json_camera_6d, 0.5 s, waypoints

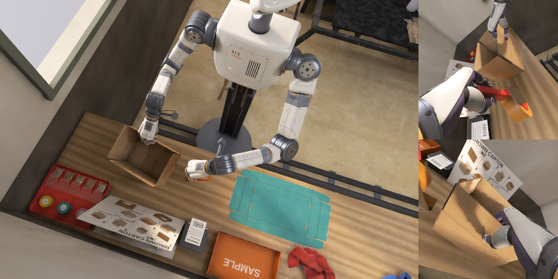R -270 1 1280, -6 36 93, -37 85 -36, 0, tips 16 38 124, 22 53 125, 4 52 125, -12 50 122, -28 51 109. L -57 139 1174, -6 38 92, 99 14 1, 16, tips 16 -28 124, 20 -59 126, 5 -59 126, -12 -50 119, -27 -53 109. Base. Camera 2241, 6 -38 -92
{"right": {"position": [-0.270, 0.001, 1.280], "rotation": [0.926, 0.369, -0.084, -0.374, 0.855, -0.360], "gripper": 0.000, "thumb": [0.016, 0.038, 0.124], "index": [0.022, 0.053, 0.125], "middle": [0.004, 0.052, 0.125], "ring": [-0.012, 0.050, 0.122], "little": [-0.028, 0.051, 0.109]}, "left": {"position": [-0.057, 0.139, 1.174], "rotation": [0.127, -0.915, 0.384, 0.990, 0.142, 0.011], "gripper": 0.016, "thumb": [0.016, -0.028, 0.124], "index": [0.020, -0.059, 0.126], "middle": [0.005, -0.059, 0.126], "ring": [-0.012, -0.050, 0.119], "little": [-0.027, -0.053, 0.109]}, "base": [0.000, 0.000, 0.000]}

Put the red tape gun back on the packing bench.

{"right": {"position": [-0.264, 0.007, 1.280], "rotation": [0.928, 0.363, -0.083, -0.366, 0.851, -0.376], "gripper": 0.000, "thumb": [0.015, 0.051, 0.120], "index": [0.020, 0.041, 0.120], "middle": [0.004, 0.051, 0.124], "ring": [-0.012, 0.048, 0.121], "little": [-0.028, 0.050, 0.109]}, "left": {"position": [-0.055, 0.138, 1.173], "rotation": [0.125, -0.916, 0.382, 0.990, 0.140, 0.013], "gripper": 0.000, "thumb": [0.021, -0.068, 0.106], "index": [0.019, -0.029, 0.110], "middle": [0.005, -0.050, 0.122], "ring": [-0.012, -0.050, 0.119], "little": [-0.027, -0.053, 0.109]}, "base": [0.000, 0.000, 0.000]}
